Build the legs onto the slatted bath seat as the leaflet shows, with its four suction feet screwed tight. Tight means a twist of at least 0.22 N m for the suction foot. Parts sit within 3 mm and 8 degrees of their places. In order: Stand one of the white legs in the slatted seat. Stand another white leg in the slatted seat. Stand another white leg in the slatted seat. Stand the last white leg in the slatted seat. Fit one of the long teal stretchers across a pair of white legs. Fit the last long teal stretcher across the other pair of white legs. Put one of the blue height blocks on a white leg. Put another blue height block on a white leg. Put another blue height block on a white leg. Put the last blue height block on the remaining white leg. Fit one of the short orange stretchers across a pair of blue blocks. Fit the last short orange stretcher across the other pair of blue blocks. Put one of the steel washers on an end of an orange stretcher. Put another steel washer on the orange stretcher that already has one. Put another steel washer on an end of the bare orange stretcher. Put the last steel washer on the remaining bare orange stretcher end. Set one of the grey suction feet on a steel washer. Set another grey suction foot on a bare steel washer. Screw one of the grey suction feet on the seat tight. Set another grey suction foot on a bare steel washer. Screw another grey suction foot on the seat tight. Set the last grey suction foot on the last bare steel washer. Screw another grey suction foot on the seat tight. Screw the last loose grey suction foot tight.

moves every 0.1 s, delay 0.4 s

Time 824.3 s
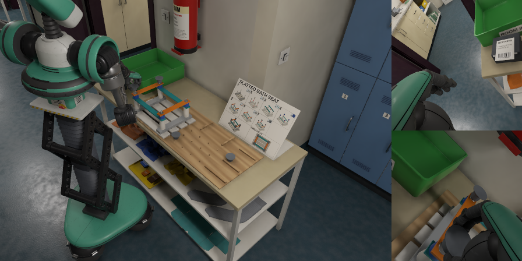C541 R412758648502600505562495579028t515524624i524569625m507565625r490543556l478542551e420733546 L293724673499600499466499406096t515512623i521394624m504394625r487393622l472396602e238630597

hold
hold
hold
R500503499500499500500
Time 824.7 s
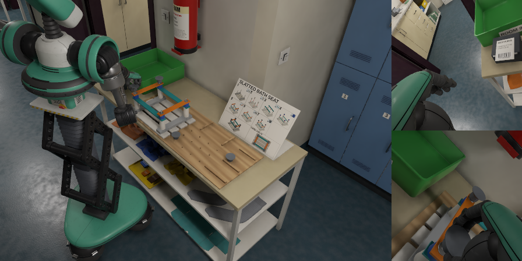C541 R413759648507600506562491578028t515524624i524569625m507565625r490543556l478542551e420733546 L293724673499600499466499406096t515512623i521394624m504394625r487393622l472396602e238630597

R500507499
R500509499
R500508500
hold
hold
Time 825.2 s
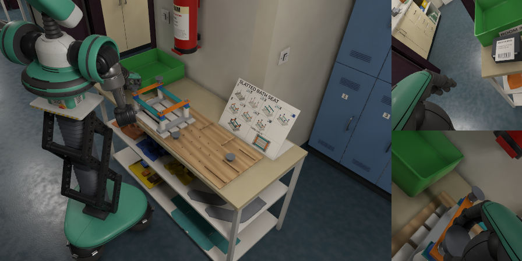C541 R413759648507600506562491578028t515524624i524569625m507565625r490543556l478542551e420733545 L293724673499600499466499406096t515512623i521394624m504394625r487393622l472396602e238630597

R499500499
hold
Rt501505499i499495499m500498499
Rt500502500i500498500m500499500
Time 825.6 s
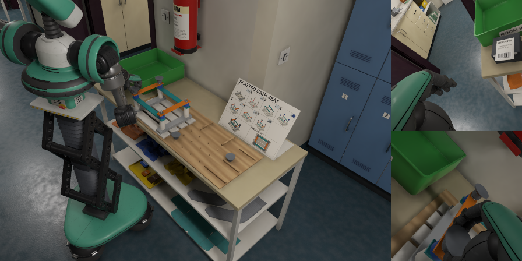C541 R413762648507600506561491578027t515525624i524569625m507565625r490543556l478542551e420733545 L293724673499600499466499406096t515512623i521394624m504394625r487393622l472396602e238630597

Rt500499500i500501500m500501500
Rt500498500i500501500m500501500
Rt500498500i500501500m500502500
Rt500497500i500501500m500502500
Rt500494500i500505500m500507500r500499501l500499501
Rt500494500i500507500m500510500r500500503l500500503
Rr500499504l501498505
Ri500502500r500497505l500499503
Rr500498505l501498504
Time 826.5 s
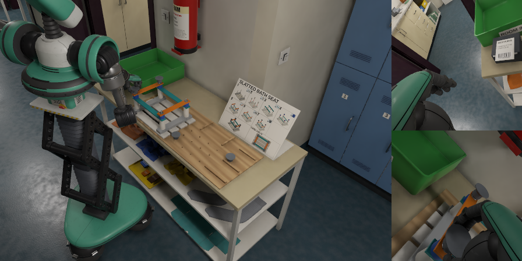C541 R413762648507600506561491578034t515521624i524573626m507568625r490543556l478542551e420733545 L293724673499600499466499406096t515512623i521394624m504394625r487393622l472396602e238630597

Rr500499504l501499504
Rr500501503l501499503
R501499500498500502500r500500502l500500502
R501498501497500504500
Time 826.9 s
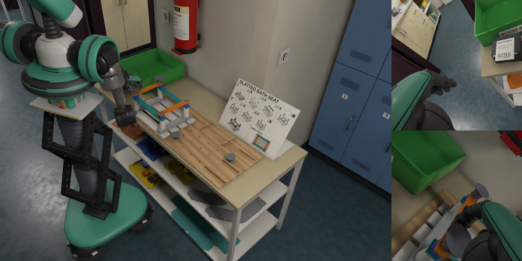C541 R413762647507600506561491578047t515516624i524579626m507577625r490541561l478540556e420733545 L293724673499600499466499406096t515512623i521394624m504394625r487393622l472396602e238630597

R501498501496500505500
R502498501496496505500r500500501
R501499501497479503500
R501499501499461501500
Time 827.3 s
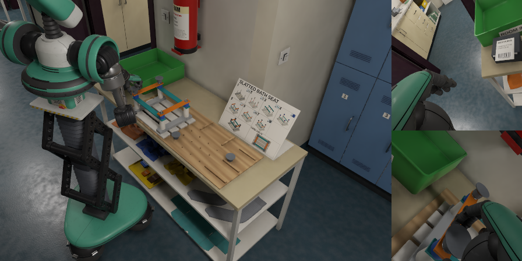C541 R413762647504600504562494579047t515516624i524578626m507578625r490541565l478539559e420733545 L293724673499600499466499406096t515512623i521394624m504394625r487393622l472396602e238630597

R501500500500451500500
R501499500500448500500
R500499500500447501500
R500499500500448501500
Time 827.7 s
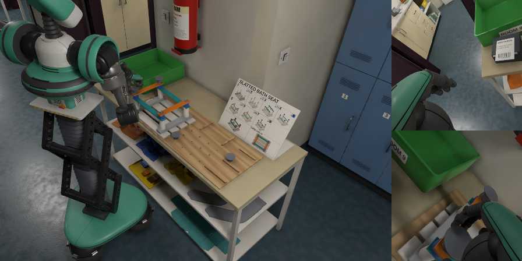C541 R413762648500600500546500589047t515516624i524578626m507578625r490540566l478539560e423732546 L293724673499600499466499406096t515512623i521394624m504394625r487393622l472396602e238630597

R500500500500448502500
R501500500500448502500
R501499500500448502500
R500499500500448501500
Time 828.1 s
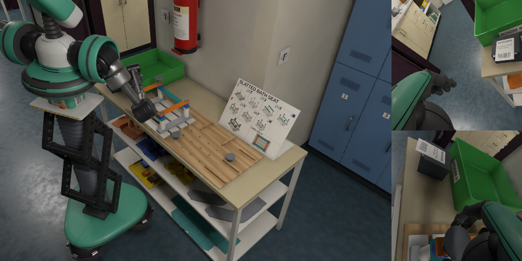C541 R413762648501600500475501597047t515516624i524578626m507578625r490540566l478539560e443724545 L293724673499600499466499406096t515512623i521394624m504394625r487393622l472396602e238630597

R500499500500447501500
R500500500500447501500
R500500500500448501500
R499500499500448501500
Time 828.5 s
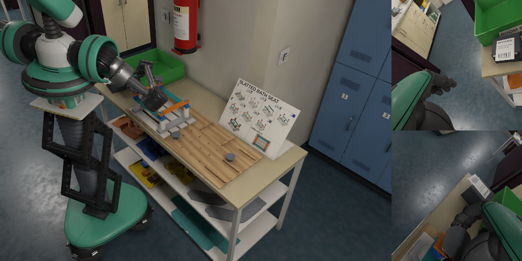C541 R413762648501600500417501556047t515516624i524578626m507578625r490540566l478539560e455715554 L293724673499600499466499406096t515512623i521394624m504394625r487393622l472396602e238630597

R500499499499448500500
R500499500499451500500
R500499500499468500500
R500500500499486499500
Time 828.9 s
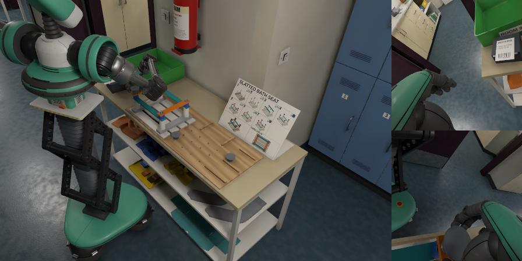C541 R413762647499600502403500477047t515516624i524578626m507578625r490540566l478539560e452710575 L293724673499600499466499406096t515512623i521394624m504394625r487393622l472396602e238630597

R501500499
hold
Rt500502500i500497500m499497500
Rt500508500i500491500m499491500
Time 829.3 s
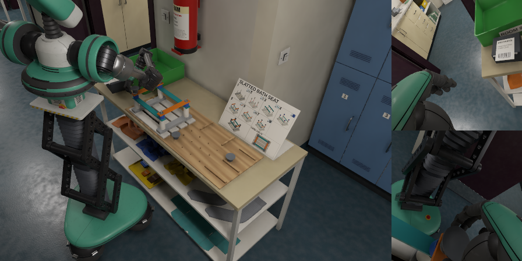C541 R412762648499600501424500435047t515516624i524578626m507578625r490540566l478539560e447706586 L293724673499600499466499406096t515512623i521394624m504394625r487393622l472396602e238630597

Rt500511500i500488500m500488500
Rt500501500i500495500m500499500
Rt500503499i499501499m500502499r500500499l501500499
Rt501511498i499499499m500500498r500500497l501500497
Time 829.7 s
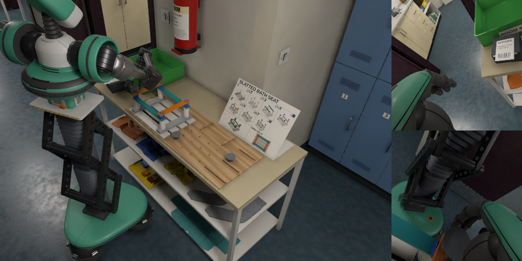C541 R413762647500600500424500435041t515518624i524575626m506574625r490540566l478539560e447706587 L293724673499600499466499406096t515512623i521394624m504394625r487393622l472396602e238630597

Rt502519496i499495498m500494497
Rm500494498r500500497l501500497
R498499499500504500500t501519496i499492499m500493499r500500497l501500497
R498499498501522500500i499492499r500500497
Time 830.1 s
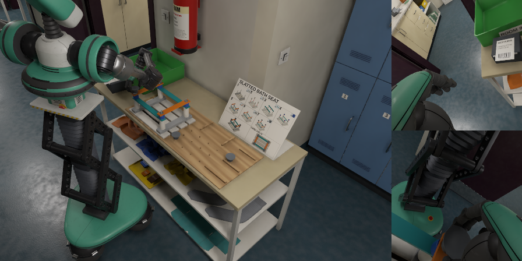C541 R413762647500600500424500435036t515520624i524570625m506571625r490540566l479539559e447706587 L293724673499600499466499406096t515512623i521394624m504394625r487393622l472396602e238630597

R498499498501542500500r500500497l500500498
R498499499501554500500r500500497l500500498
R498499499500557500500
R498499500500557500500t502518496r500501498l500501498
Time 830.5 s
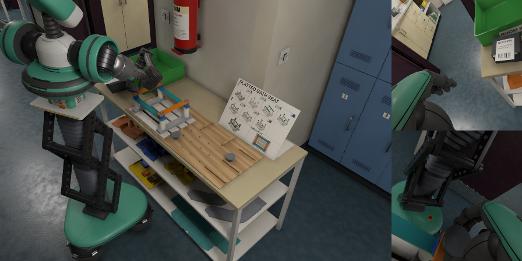C541 R413762648500600500417500444028t515524624i523568625m506566624r490540561l480539555e448707584 L294724673499600499466499406096t515512623i521394624m504394625r487393622l472396602e238630597

R498499500500557500500
R498499500501558500500
R498499500501558500500r499501499l500501499
R499499501501557500500e488514465
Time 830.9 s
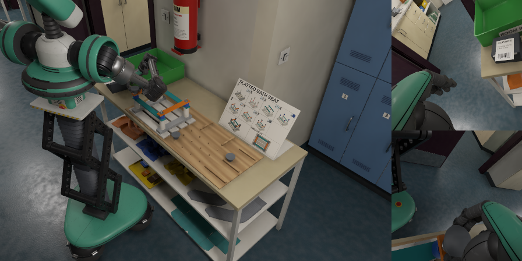C541 R413762647500600500402500517028t514524624i523568625m506566624r491540558l479539553e454713566 L294724673499600499466499406096t515512623i521394624m504394625r487393622l472396602e238630597

R499499501500557499500
R499499501500557499500r500501499l500501500
R499499501500558499500
R500499501500558499500
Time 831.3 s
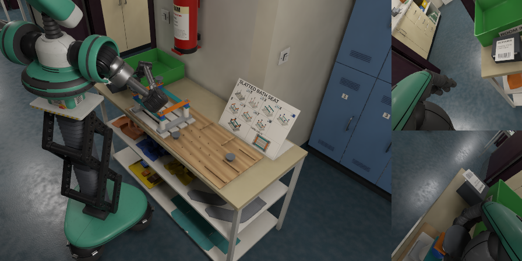C541 R413762647500600500444500583028t515524624i523568625m506566624r490542557l479541551e454716549 L293724673499600499466499406096t515512623i521394624m504394625r487393622l472396602e238630597

R500499501500558499500
R501499501500558499500
R501499501499558499500e461509531
R501499500499558499500e472503540
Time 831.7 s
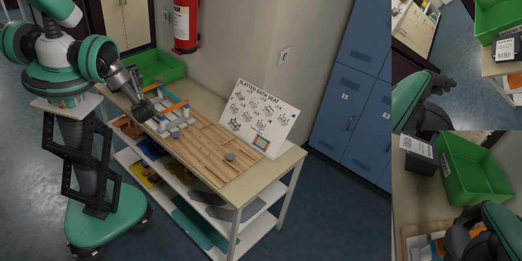C541 R413762647499600500520500598028t515524624i523568625m506566624r490542556l478542551e437727544 L293724673499600499466499406096t515512623i521394624m504394625r487393622l472396602e238630597

R502499500499554499500t502513497i499494498m500496498
R502498500499535499500t500504499i500498499m500498499
R501498500499515499500t499500500i500501500m500501500
Rt499499500i500502501m500502501
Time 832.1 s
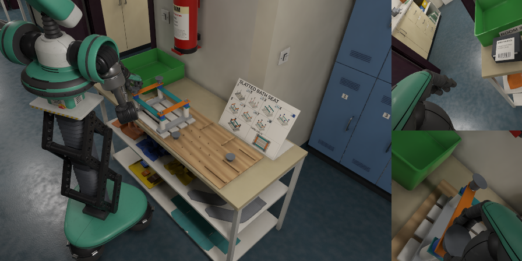C541 R413762648499600501584500554028t515524624i524569625m506566624r490542556l478542551e419732554 L293724673499600499466499406096t515512623i521394624m504394625r487393622l472396602e238630597

Rt500499500i500502501
Rt500499500i500502500m500503500
Rt500496500i500506500m500507500r500499501l500499501
Rt500495500m500508500r500499504l500500503
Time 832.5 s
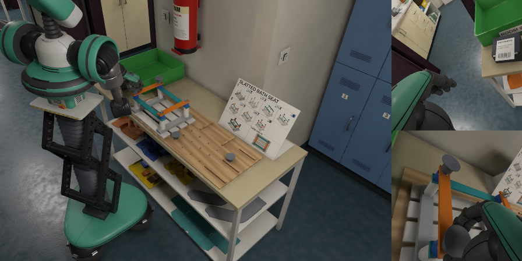C541 R413762648500600500597500524032t515521624i524570625m507568624r490542556l478542551e412732561 L293724673499600499466499406096t515512623i521394624m504394625r487393622l472396602e238630597

Rt500494500m500506501l501498505
Rt500498500i500502500m500503501r500499507l500499503
R501500499500496500500m500502501l501498504
R501500500500478500500r500499504
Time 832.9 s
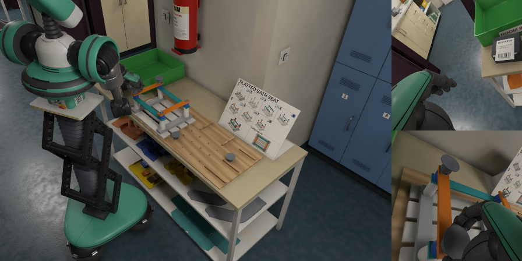C541 R413762648500600500597500524042t515517624i524576625m507574624r490541558l478541552e412732561 L293724673499600499466499406096t515512623i521394624m504394625r487393622l472396602e238630597

R500500500500458501500r500500502l501499503e541498474
R500500500500446501500
R501500499500443501500r500500501
R500500499501442501500l500500501
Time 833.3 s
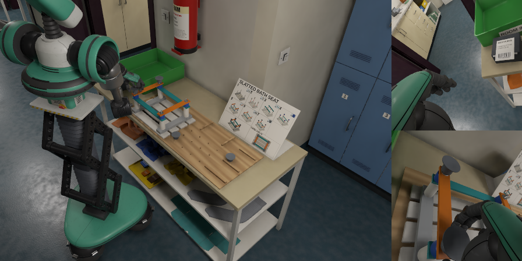C541 R413762648500600500594500535047t515515624i524577625m507578625r490540565l479539557e415732559 L293724673499600499466499406096t515512623i521394624m504394625r487393622l472396602e238630597

R499500500501443501500e558473484
R499499500501443501500
R500499500500443501500
R500499500500443501500
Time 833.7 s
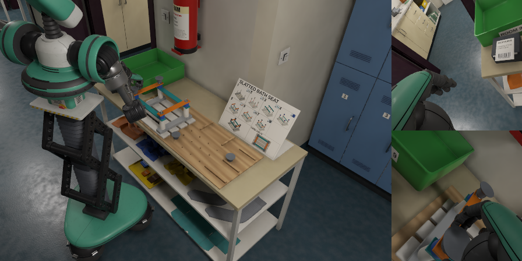C541 R413762648500600499551500586047t515515624i524577625m507578625r490540566l479539559e430730550 L293724673499600499466499406096t515512623i521394624m504394625r487393622l472396602e238630597

R501499500500444502500
R501499500500444502500e517480526
R501499500500443502500
R499499501500443502500
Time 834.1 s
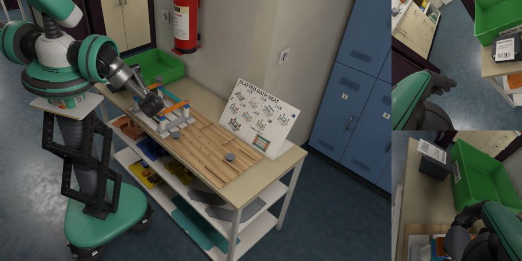C541 R412762648502600500473501596047t515515624i524577625m507578625r490540566l479539560e452718547 L293724673499600499466499406096t515512623i521394624m504394625r487393622l472396602e238630597

R500498501500443501500
R499499500499443501500
R499499500499442501500
R499499500499442501500
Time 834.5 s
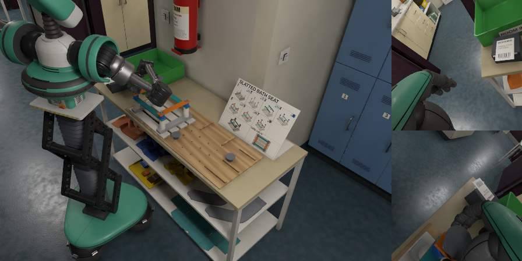C541 R413762647501600501408501540047t515515624i524577625m507578625r490540566l479539560e460709561 L293724673499600499466499406096t515512623i521394624m504394625r487393622l472396602e238630597

R500498500499446500500
R500498500499465500500
hold
hold
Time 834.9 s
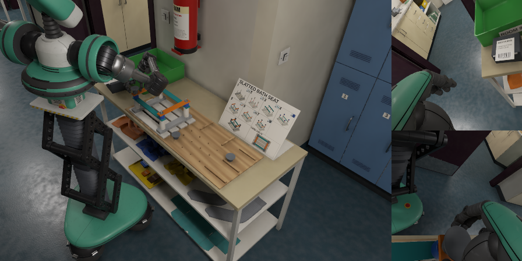C541 R413762647500600501404500471047t515515624i524577625m507578625r490540566l479539560e455707575 L293724673499600499466499406096t515512623i521394624m504394625r487393622l472396602e238630597

hold
Rt500503500i500497500m500497500
Rt500508500i500492500m500491500
Rt500512500i500488500m500488500
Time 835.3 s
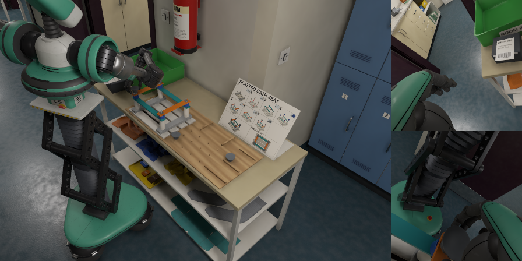C541 R413762648499600501424500435047t515515624i524577625m507578625r490540566l479539560e449704587 L293724673499600499466499406096t515512623i521394624m504394625r487393622l472396602e238630597

Rt500504500i500493500m500494499
Rt500497500i500498500m500495500
Rt500506499i499497499m500498499r500500499l500500499
Rt501516497i499494498m499495498r500500497l500500498
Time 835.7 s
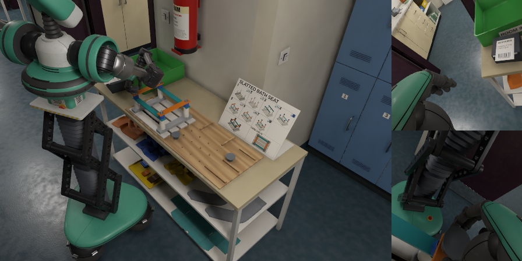C541 R413762647499600500424500436038t515519624i524572625m507572626r490540566l479539560e449704587 L293724673499600499466499406096t515512623i521394624m504394625r487393622l472396602e238630597

Rt501523495i499492498m499493497l501500497
R499500500500503500500t501521495r500500497
R499499499500522500500t501520495i499492498m500492497r500500497l501501497
R499499499501542500500i499491498r500500497
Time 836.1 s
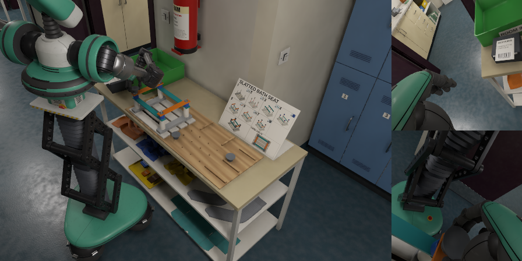C541 R413762647499600500424500436032t515520624i524568625m506566625r490540565l479539559e449704587 L293724673499600499466499406096t515512623i521394624m504394625r487393622l472396602e238630597

R499499499501554499500r500500497l500500498
R499499499500557499500r500500497l500500498
R499499499500558500500
R499499500501558500500e517502452
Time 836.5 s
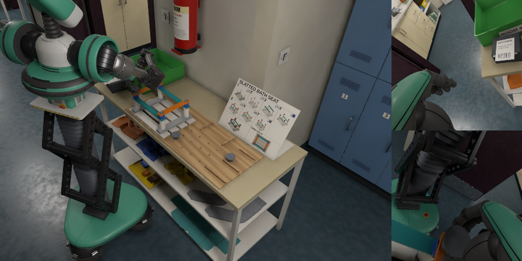C541 R413762648499600500409500460028t515523624i524567625m506565624r490540561l479540555e452706581 L293724673499600499466499406096t515512623i521394624m504394625r487393622l472396602e238630597

R499499500501558499500r500501498l500501498
R499499500501557499500
R499499500501557500500
R499499500500557500500t503518496r499501499l500501499e482522475
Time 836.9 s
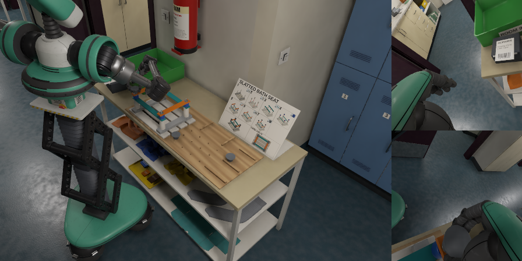C541 R413762648500600500407500537028t514523624i524567625m506565624r490540559l479540553e459709562 L293724673499600499466499406096t515512623i521394624m504394625r487393622l472396602e238630597

R499499500500557500500
R499499501500558499500
R500499501500558499500i498491498r500502499l500501500
R500499501500558499500
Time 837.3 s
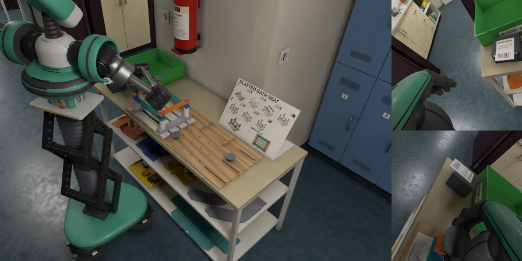C541 R413762647500600500453500588028t514523624i525567625m506565624r491541557l479540551e460710551 L293724673499600499466499406096t515512623i521394624m504394625r487393622l472396602e238630597

R500499500500558499500
R500499500499558499500
R501499500499558499500e445512532
R501499500499554499500t502514497i499493498m500495498
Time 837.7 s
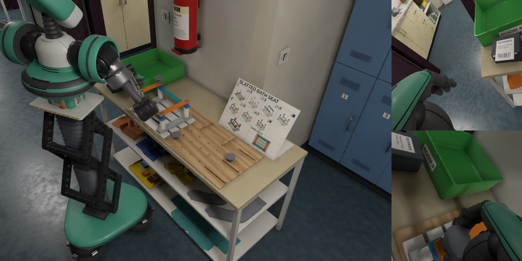C541 R413762648499600501540500592028t515523624i524567625m506565624r490543556l478542551e439726547 L293724673499600499466499406096t515512623i521394624m504394625r487393622l472396602e238630597

R500499500499535499500t500505500i499498500m500498500
R500498500499515500500t500499500i500501500m500501500
R501499499500503500500t500499500i500501500m500501500
R501499499t500499500i500501500m500502500
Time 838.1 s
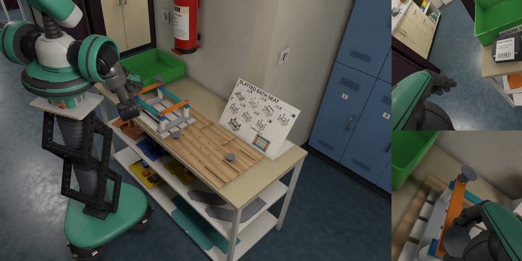C541 R413762648499600501590500545028t515523624i524567625m506565624r490543556l478542551e422731555 L293724673499600499466499406096t515512623i521394624m504394625r487393622l472396602e238630597

Rt500499500i500502500m500502500
Rt500495500i500507500m500507500r500499501l500499501
Rt500494500i499509500m500509500r500499502l500500503
Ri499506500m500508500r500498506l500499504
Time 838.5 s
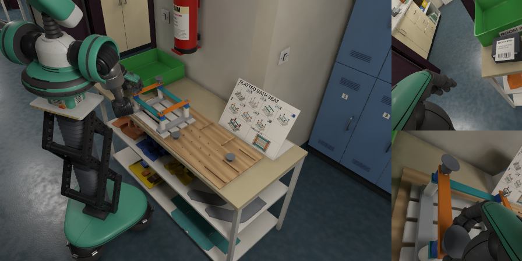C541 R413762648500600501597500524033t515520624i524569625m506566624r490543556l478542551e414732561 L293724673499600499466499406096t515512623i521394624m504394625r487393622l472396602e238630597

Rt500499500r500499504l501498506
R500500500500497500500t500501500r500499506
R500500500500479500500r500499505l500500502
R500500500500459500500m500501500r500499503l500500502e539497475
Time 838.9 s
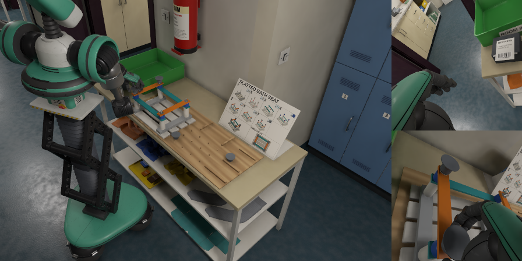C541 R413762648500600501597500524046t515515624i524577625m506574625r490542557l478542553e414732561 L293724673499600499466499406096t515512623i521394624m504394625r487393622l472396602e238630597

R501500500500448500500r500500502
R501500499500446501500l501499502
R500500499500445501500
R499499500500445501500e555475484
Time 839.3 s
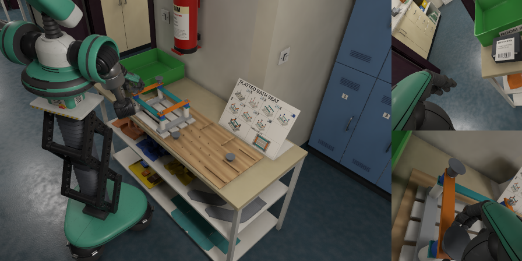C541 R413762648500600500587500550047t515515624i523578625m506577625r490540565l478540558e421731556 L293724673499600499466499406096t515512623i521394624m504394625r487393622l472396602e238630597

R499499501501445501500
R500499501501445501500
R501499500500446502500
R501498500500446502500
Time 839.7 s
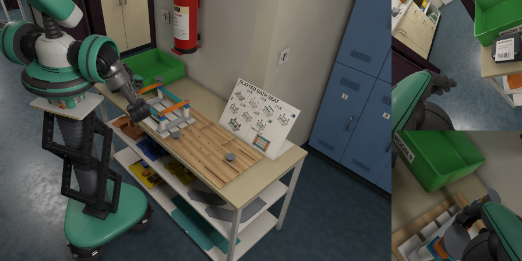C541 R413762647501600499528500596048t515515624i523578625m506578625r490540566l479539560e442725547 L293724673499600499466499406096t515512623i521394624m504394625r487393622l472396602e238630597

R501498500500446502500
R500499501500446501500
R500499501500446501500
R499499501500445502500
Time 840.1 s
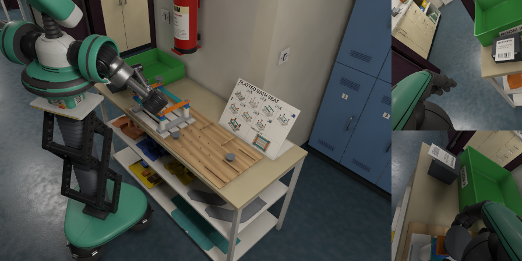C541 R412762647501600500462501593048t515515624i523578625m506578625r490540566l479539560e456715548 L293724673499600499466499406096t515512623i521394624m504394625r487393622l472396602e238630597

R499498500500445502500
R499498500500445501500
R500499500499445501500
R500499500499448500500
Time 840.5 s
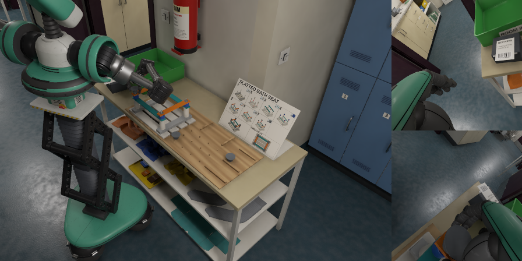C541 R413763647501600501405501532048t515515624i523578625m506578625r490540566l479539560e461707563 L293724673499600499466499406096t515512623i521394624m504394625r487393622l472396602e238630597

R499498500499466500500
hold
R500499500
hold
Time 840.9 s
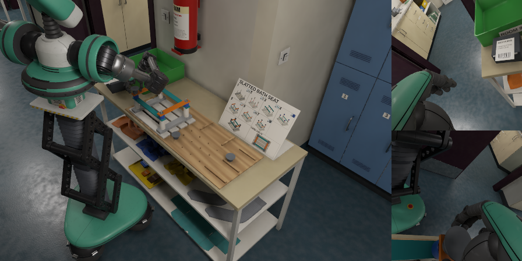C541 R413763647499600501409500459048t515515624i523578625m506578625r490540566l479539560e453704581 L293724673499600499466499406096t515512623i521394624m504394625r487393622l472396602e238630597

Rt500503500i500498500m500498500
Rt500508500i500492500m500493500
Rt500512500i500489500m500489500
Rt500504500i500490500m500489500
